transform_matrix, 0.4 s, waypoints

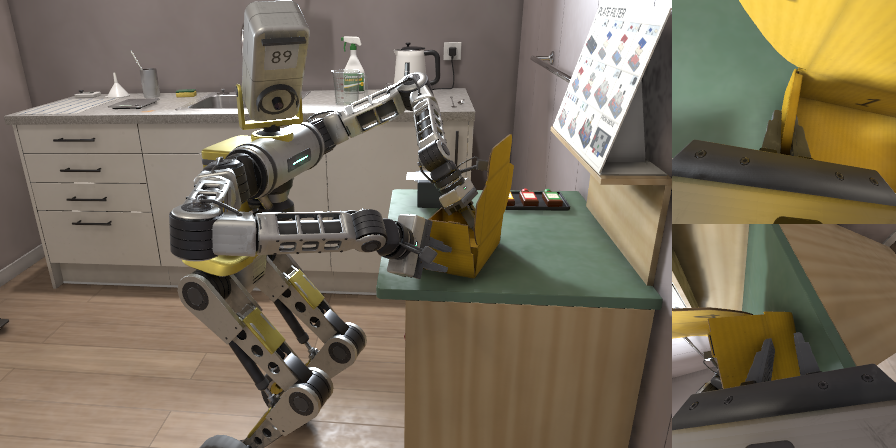R 512 -173 866, 46 73 -50, -3 -55 -83, 29. L 536 95 825, 58 -5 -82, -7 -100 1, 9. Base. Camera 757 -1172 1348, -40 84 -37, 91 41 -4
right matrix: 0.887 -0.032 0.461 0.512 -0.400 -0.553 0.731 -0.173 0.232 -0.833 -0.503 0.866; gripper: 0.029
left matrix: 0.814 -0.073 0.577 0.536 -0.052 -0.997 -0.054 0.095 0.579 0.014 -0.815 0.825; gripper: 0.009
base: 0.000 0.000 0.000

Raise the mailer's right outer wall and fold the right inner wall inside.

right matrix: 0.887 -0.031 0.461 0.514 -0.405 -0.532 0.743 -0.156 0.223 -0.846 -0.485 0.884; gripper: 0.053
left matrix: 0.807 -0.072 0.586 0.536 -0.061 -0.997 -0.039 0.096 0.588 -0.004 -0.809 0.821; gripper: 0.000
